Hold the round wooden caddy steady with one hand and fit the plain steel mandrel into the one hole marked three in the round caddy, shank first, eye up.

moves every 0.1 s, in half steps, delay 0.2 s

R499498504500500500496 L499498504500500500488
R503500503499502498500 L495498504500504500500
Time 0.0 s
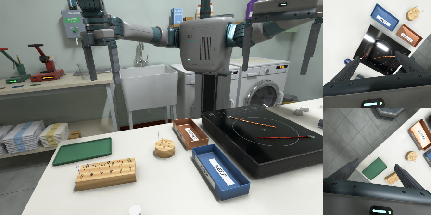C522 R444538413500600500581500441128e438489497 L574529375500600500419500559128e652474409

R506502500501508496497 L489500504499508503479
R514508498501516489500 L474504504499516503500
R521512493503524484496 L459508505499526504488
R530518488504532480500 L443514506500534506500
R536522486503536476496 L430518506498538507488
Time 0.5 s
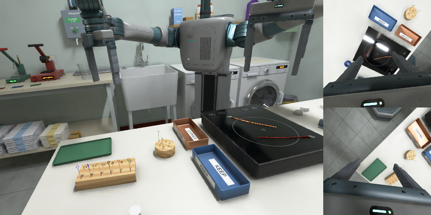C522 R447540412507600501574495433117e439490496 L569530376498600500427499568093e650474408

R541526483503538476500 L422522506498540507500
R543526482503538476497 L415522509499540509489e438504478
R544528480503538476500 L411524510499540509500e434502479
R544530480502538474496 L411526510499540509488
R544528480502538474500 L411528510499540509500
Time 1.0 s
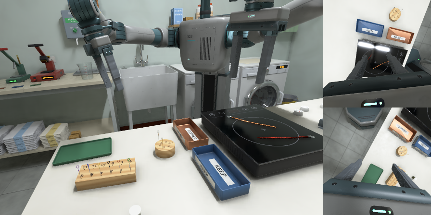C522 R456546407526597499549486414106e442496492 L551536376493600501451496587058e638474404

R543530478502538474496 L411528510497540509489
R543530478502538474500 L413528509497540509500
R543530478505538475497 L413530509499542509488
R541530478505538475500 L413532509499540509500e426518486
R539530479502538474496 L413532509499540509488
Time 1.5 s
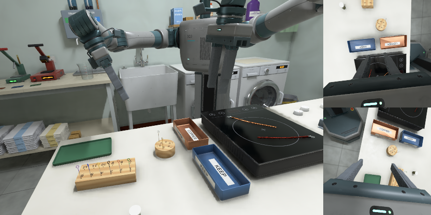C522 R465553402541591493522482404099e441505492 L533542378488599503478494597035e624478400

R539532479502538474500 L415534510496540508500
R538530480502538474497 L416536512496540508491
R539532477502538474500 L418538512497540509500
R537532478502538474500 L420542511499540509500
R535532478502538474500 L423546510499540509500e425538497
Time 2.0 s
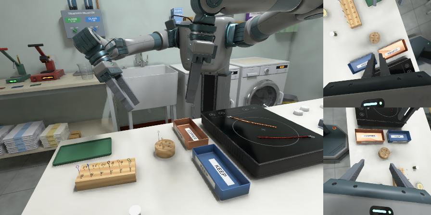C522 R474561396555581479486485402092e439516494 L512551379483598507513495599014e608483397

R532532477503538476500 L424548512499540509500e429540500
R531532479503536476500 L432550511499540509500e431540501
R527530481503536476500 L443552512499540509500
R522526484503536476500 L455550510498538507500
R518524486503532478500 L467546509496534508500
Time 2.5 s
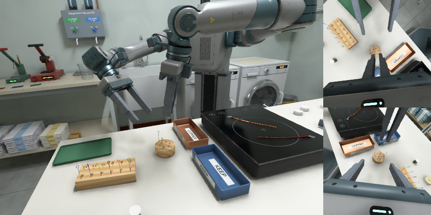C522 R481569390561571464456493410092e437527499 L497563381480597513544497590014e593491397

R513516489501526483500 L480536509498526507500
R508510493500518487500 L489526506497518505500
R506506498499510492500 L497514503499510503500
hold
L501500502500502500500
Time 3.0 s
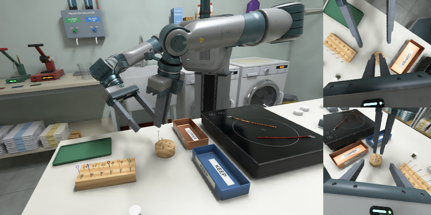C522 R484572388562565456442500419092e435535503 L493570382479597515558500582014e589498397

hold
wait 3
R501496504 L501496504
L502496506
R502496506500502500500
R501496504 L501496504
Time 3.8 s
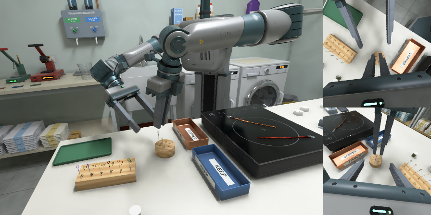C522 R484572388562564455442500419092e435535503 L493570382480597515559500581014e589498397

hold
hold
hold
R508504499 L501504504
R516514497500500500496 L500510506
R525528492 L501520508
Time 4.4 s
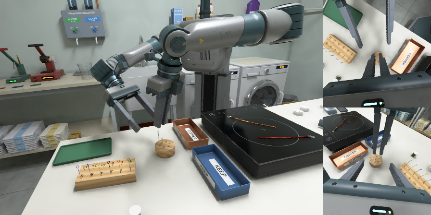C522 R484572388562564455441500419092e435535504 L493570383479597515559500581014e589498397

R531538486 L499526511
R534544483 L499532511
R534546481500500500497 L497534509e488516502
R534548481 L495534510
R532548481 L492532509
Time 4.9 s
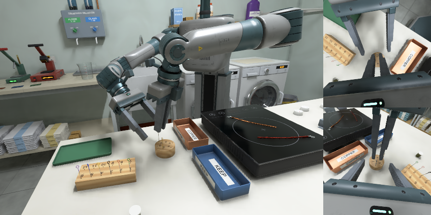C522 R491581385562564455441500419085e440539500 L493576384480597515559500581014e589501397

R528544483 L494530508
R525536486 L496526506
R518528490 L497518505
R515518493 L497512505
R508508498
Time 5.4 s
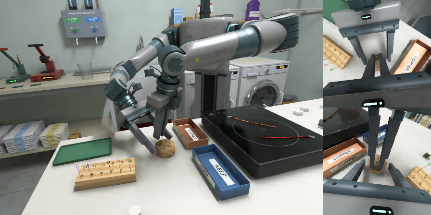C522 R497591380562564455441501419085e447544496 L491583385480597515559499581014e587504397

hold
hold
R499496503498500501489
hold
hold
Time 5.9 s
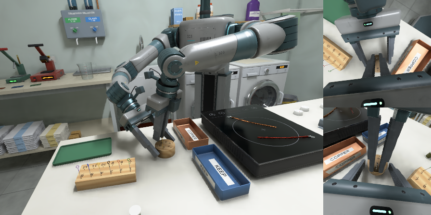C522 R498592380562564455441500419074e448544495 L491584385480597515559500581014e587505397

R501498504500500500500
R501498504500500500494
hold
R501498502500500500490
R501498502500500500490
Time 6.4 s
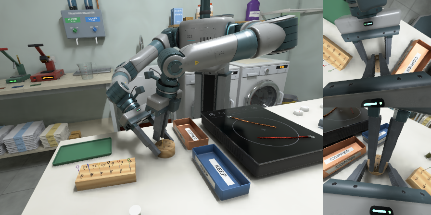C522 R498592380562564455441500419069e448544495 L491584385479597515559500581014e587505397

R501498502500500500490
hold
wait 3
L501498504500500500486
hold
L501498502
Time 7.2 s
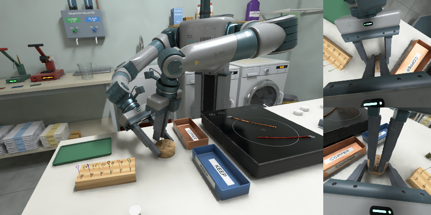C522 R498592380562564455441500419069e448544495 L491584385479597515559500581008e587505397

hold
hold
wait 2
L501494502
L501488502
L501480502
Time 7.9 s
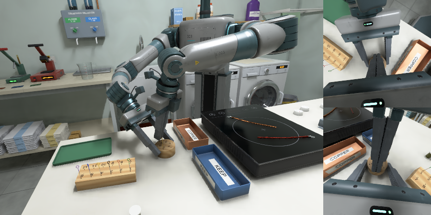C522 R498592380562564455441500419069e448544495 L491584385479597515559500581001e587505397

L501474504
L501470504
L501468504
L501470502
L501474502
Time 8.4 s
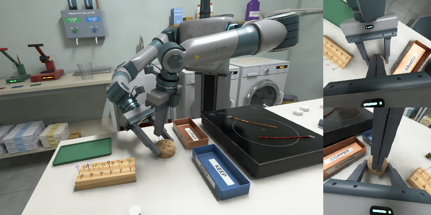C522 R498592380562564455441500419069e448544495 L491578385479597515559500581001e587502397

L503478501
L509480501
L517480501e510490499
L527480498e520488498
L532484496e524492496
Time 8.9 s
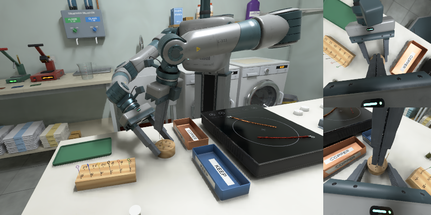C522 R498592380562564455441500419069e448544495 L493574385479597515559500581001e589500397

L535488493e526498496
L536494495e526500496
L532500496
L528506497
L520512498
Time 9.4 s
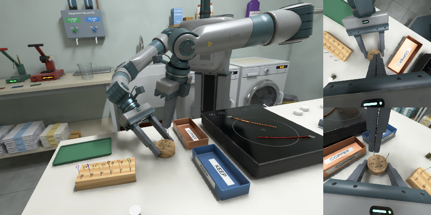C522 R498592380562564455441500419069e448544495 L500572383479597515559500581001e596498396

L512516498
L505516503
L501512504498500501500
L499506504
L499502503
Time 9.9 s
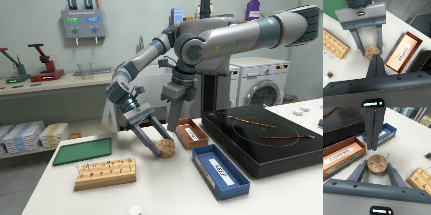C522 R498592380562564455441500419069e448544495 L503576383479597515559500581001e599500396

hold
hold
hold
L501496502503500503500
L501492502504500507500
L501490502507500508500
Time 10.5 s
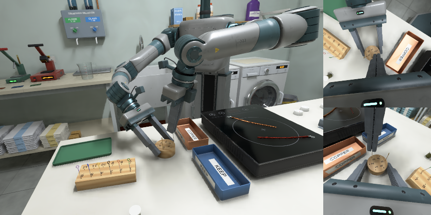C522 R498592380562564455441500419069e448544495 L503576383479597515559500581001e599501395

L499488503507500508500
L499488503507500508500
L497488503506500506500
L497490505504500505500
L496492506
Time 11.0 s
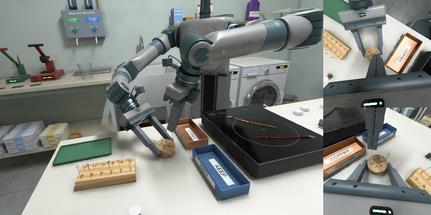C522 R498592380562564455441500419069e448544495 L503574383473594520559500581001e602502395

L497502505
L499508504
L501512504
L501510502
hold
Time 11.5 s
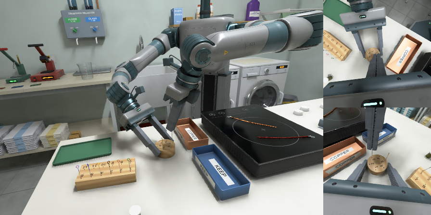C522 R498592380562564455441500419069e448544495 L502575383472594521559500581001e603503395

L499502503
hold
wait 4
L501500504
L501502504
L501504504
